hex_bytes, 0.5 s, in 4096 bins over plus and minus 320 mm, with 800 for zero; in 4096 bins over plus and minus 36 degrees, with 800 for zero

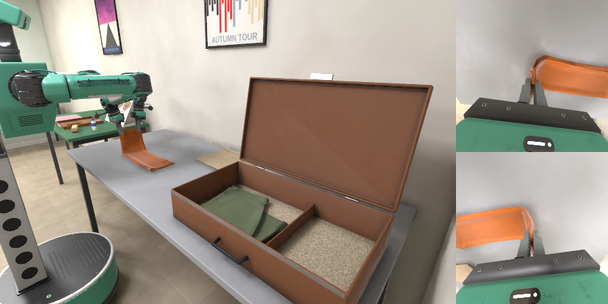R -656 407 1453, 14 98 13, -71 1 71, 7. L -581 406 1523, -13 98 -14, 70 -1 -71, 8. Base. Camera 1345, 0 35 94, 100 1 0

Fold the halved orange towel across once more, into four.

7FD7D37DB7E57F17EBEF57F58287D981E8087D9F57800800800
